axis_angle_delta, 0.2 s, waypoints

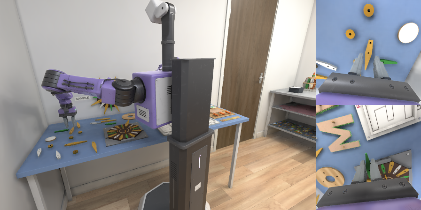R 304 -7 85, 0 -1 -100, -91 41 0, 16. L 567 418 43, 0 0 -100, 36 93 0, 33. Base. Camera -527 516 455, 76 -58 -29, -62 -79 -2

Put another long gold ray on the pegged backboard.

right position: -2.9 6.7 -3.9; rotation: 0.05 0.05 1.00 7.9; gripper: 0.0
left position: 0.0 0.0 0.0; rotation: -0.24 -0.02 -0.97 0.2; gripper: 3.3
base: 0.0 0.0 0.0
